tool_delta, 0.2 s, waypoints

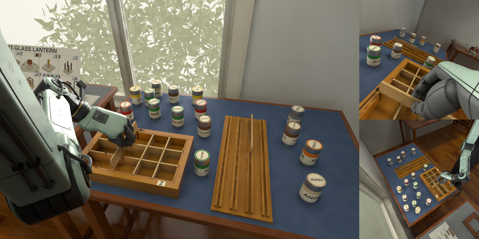R -201 523 568, 13 97 22, 97 -7 -24, 1, tips 19 46 148, 31 66 150, 8 66 150, -14 52 67. Base. Camera 622, -2 61 79, 100 3 0

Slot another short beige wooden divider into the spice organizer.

R499500504500500500499t501509497i499497499m499496498r500500500 B500500500
